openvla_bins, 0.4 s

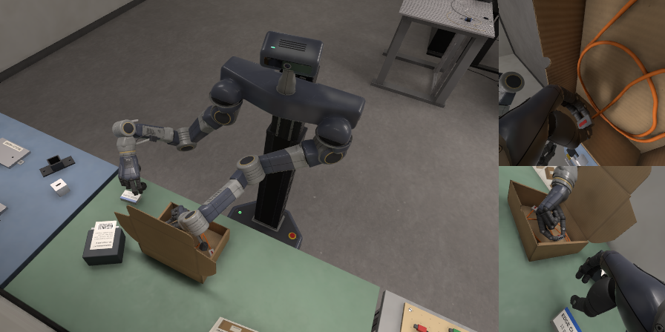R -441 85 1270, -3 74 67, 22 66 -72, 30, tips 15 24 125, 24 69 125, 7 69 125, -10 40 66, -22 40 59. L -313 231 1236, -86 32 40, -30 32 -90, 15, tips 15 -29 124, 24 -60 125, 6 -59 125, -10 -43 56, -22 -42 51. Base. Camera 1174, 7 -64 -76

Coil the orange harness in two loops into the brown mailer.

128 128 128 128 128 128 80 128 128 128 128 128 128 128 128 128 128 128 128 128 128 128 125 137 146 157 120 130 0 128 128 128 128 128 128 128 128 128 128 128 128 128 128 128 128 128 128
